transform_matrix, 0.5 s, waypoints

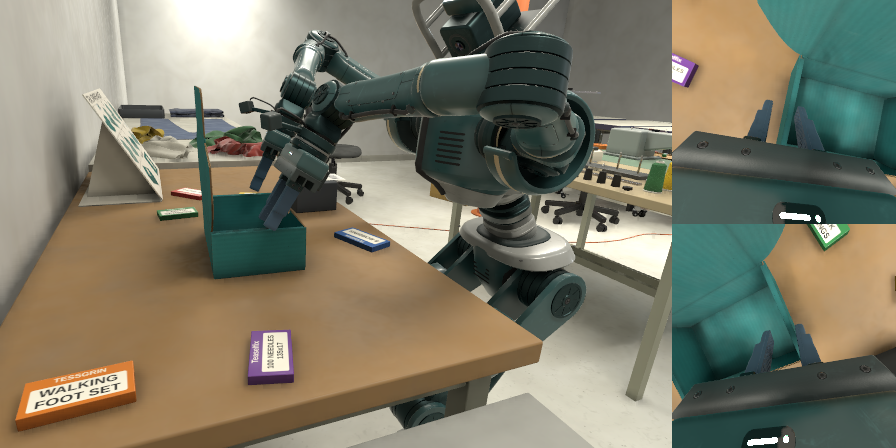R 493 -88 106, 42 -3 -91, -18 -98 -4, 32. L 506 150 103, 52 3 -86, 4 -100 -1, 32. Base. Camera 619 817 319, -31 -90 -31, -95 31 4
right matrix: 0.891 -0.177 0.419 0.493 -0.180 -0.983 -0.035 -0.088 0.418 -0.044 -0.908 0.106; gripper: 0.032
left matrix: 0.856 0.043 0.515 0.506 0.032 -0.999 0.030 0.150 0.516 -0.009 -0.857 0.103; gripper: 0.032
base: 0.000 0.000 0.000

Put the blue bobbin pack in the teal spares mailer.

right matrix: 0.754 -0.627 0.195 0.398 -0.627 -0.776 -0.069 -0.030 0.195 -0.070 -0.978 0.125; gripper: 0.086
left matrix: 0.865 0.029 0.502 0.559 0.021 -1.000 0.022 0.247 0.502 -0.008 -0.865 0.121; gripper: 0.072
